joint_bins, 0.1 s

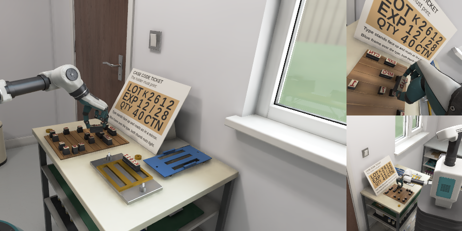R joints -3 17 99 -4 -65 36, 428 -371 82, 0 0 -100, 87 -50 0, 28, tips 15 16 124, 15 73 125, 6 45 63, -10 43 56, -22 42 51. Torso joints 461. Base. Camera -153 -1079 458, 80 50 -33, 55 -83 11

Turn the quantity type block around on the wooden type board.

124 135 132 147 133 106 37 128 128 128 128 128 128 128 128 128 128 128 128 128 128 128 128 128 128 128
